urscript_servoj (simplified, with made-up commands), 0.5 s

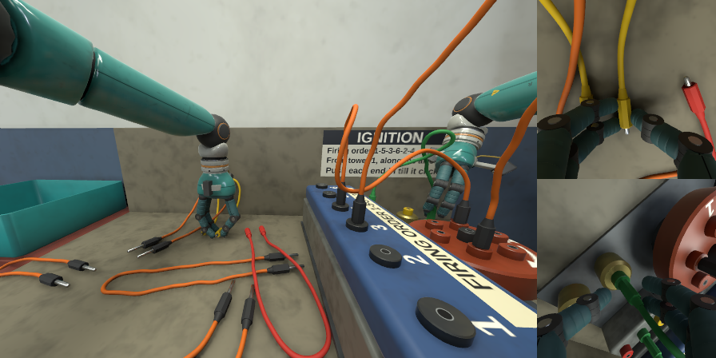R joints 85 63 -84 43 -51 93 36, 532 -386 921, -21 44 -87, -71 55 44, 31, tips 0 -24 146, 12 24 147, -12 23 146. L joints 99 24 -98 44 109 -73 108, 606 84 848, -1 0 -100, -33 -95 0, 9, tips 0 12 145, 12 -16 146, -12 -12 146. Torso joints 470. Base. Head -4 13. Camera 200 -7 1072, 97 -7 -23, -7 -100 0
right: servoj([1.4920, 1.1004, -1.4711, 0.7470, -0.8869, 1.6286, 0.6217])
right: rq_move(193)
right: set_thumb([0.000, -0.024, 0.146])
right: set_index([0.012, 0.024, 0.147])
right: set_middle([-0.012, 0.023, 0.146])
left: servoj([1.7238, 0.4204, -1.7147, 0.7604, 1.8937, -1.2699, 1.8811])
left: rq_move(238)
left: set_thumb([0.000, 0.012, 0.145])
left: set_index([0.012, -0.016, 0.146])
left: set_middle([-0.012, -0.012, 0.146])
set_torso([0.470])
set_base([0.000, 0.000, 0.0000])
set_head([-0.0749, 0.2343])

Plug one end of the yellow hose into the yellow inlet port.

right: servoj([1.5177, 1.1248, -1.4714, 0.7747, -0.8938, 1.6464, 0.6448])
right: rq_move(200)
right: set_thumb([0.000, -0.023, 0.145])
right: set_index([0.012, 0.022, 0.147])
right: set_middle([-0.012, 0.022, 0.146])
left: servoj([1.7204, 0.4184, -1.7153, 0.7567, 1.8941, -1.2703, 1.8794])
left: rq_move(255)
left: set_thumb([0.000, 0.003, 0.141])
left: set_index([0.012, -0.009, 0.144])
left: set_middle([-0.012, -0.003, 0.143])
set_base([0.000, 0.000, 0.0003])
